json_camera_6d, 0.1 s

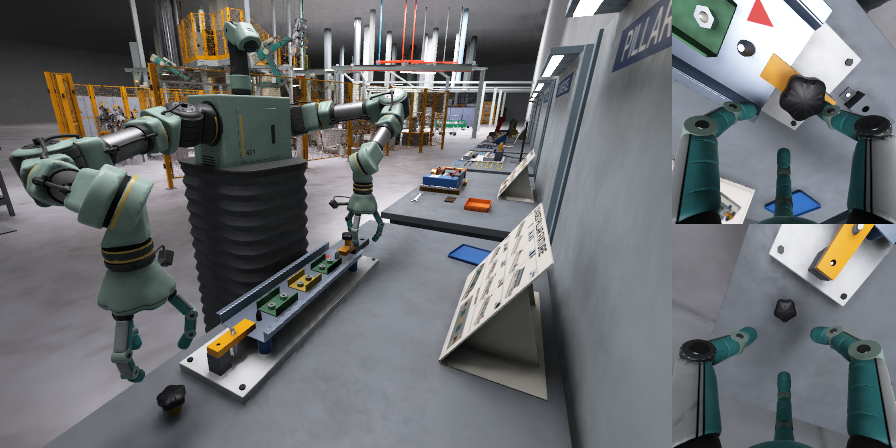R -281 194 495, 0 94 33, 88 16 -44, 69, tips 0 -43 147, 37 21 147, -37 22 146. L 80 44 1034, -1 94 33, -60 -27 75, 73, tips 0 47 147, 38 -22 146, -37 -22 146. Base. Camera 492, 1 -94 -33
{"right": {"position": [-0.281, 0.194, 0.495], "rotation": [0.467, -0.294, 0.834, 0.884, 0.156, -0.440], "gripper": 0.069, "thumb": [0.000, -0.043, 0.147], "index": [0.037, 0.021, 0.147], "middle": [-0.037, 0.022, 0.146]}, "left": {"position": [0.080, 0.044, 1.034], "rotation": [-0.799, 0.197, -0.568, -0.601, -0.271, 0.752], "gripper": 0.073, "thumb": [0.000, 0.047, 0.147], "index": [0.038, -0.022, 0.146], "middle": [-0.037, -0.022, 0.146]}, "base": [0.000, 0.000, 0.000]}

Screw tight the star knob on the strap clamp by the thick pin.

{"right": {"position": [-0.281, 0.194, 0.495], "rotation": [0.467, -0.295, 0.834, 0.884, 0.156, -0.440], "gripper": 0.069, "thumb": [0.000, -0.043, 0.147], "index": [0.037, 0.022, 0.147], "middle": [-0.037, 0.022, 0.146]}, "left": {"position": [0.097, 0.052, 1.012], "rotation": [-0.659, 0.242, -0.712, -0.752, -0.219, 0.622], "gripper": 0.072, "thumb": [0.000, 0.045, 0.146], "index": [0.038, -0.022, 0.146], "middle": [-0.038, -0.022, 0.146]}, "base": [0.000, 0.000, 0.000]}
